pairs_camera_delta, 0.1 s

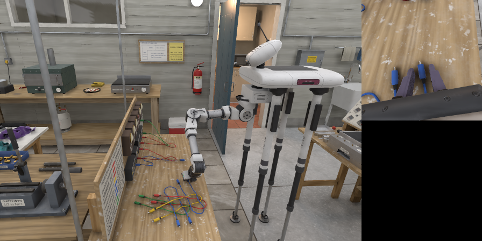R 43 371 1414, -24 50 83, 93 -12 34, 32. Base. Camera 889, 1 -93 -37

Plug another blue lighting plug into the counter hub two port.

position x=+0 y=+3 z=+1 rotation rx=+0.0 ry=+0.0 rz=+0.1 grip=-32 | base forward=+0 left=+0 turn_left=+0.0
